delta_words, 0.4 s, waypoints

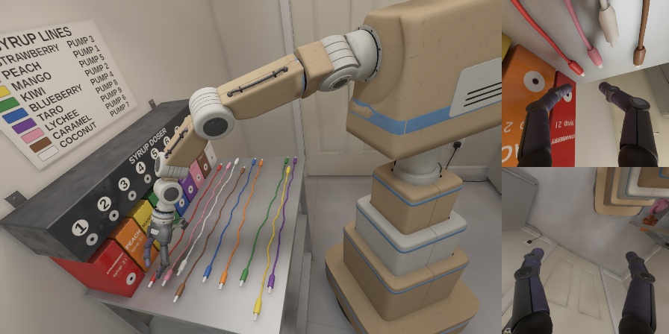R 695 324 955, 0 100 0, -97 0 -25, 126, tips 0 -74 146, 0 74 147. L -413 551 371, -40 78 -47, 75 -1 -66, 42, tips 0 30 146, 0 -29 147. Base. Camera 609, -13 57 81, 98 22 0

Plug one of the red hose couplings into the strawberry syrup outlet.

R near 1 L left 5 down 4 away 2 tipaway 0 open 1t500499500i500500500 B500500500
